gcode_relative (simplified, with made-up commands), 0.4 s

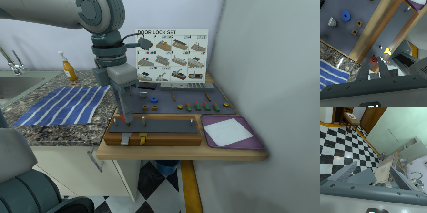R -146 -1 443, -37 78 -51, 60 61 52, 128. L 349 241 89, 0 0 -100, -43 -90 0, 29. Base. Head 22 39. Camera 132 34 349, 72 30 -63, 38 -92 0

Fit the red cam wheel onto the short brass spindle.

T2 G91 G1 X0.5 Y0.6 Z-4.0 A-0.5 B-0.1 C-0.5 S17.7
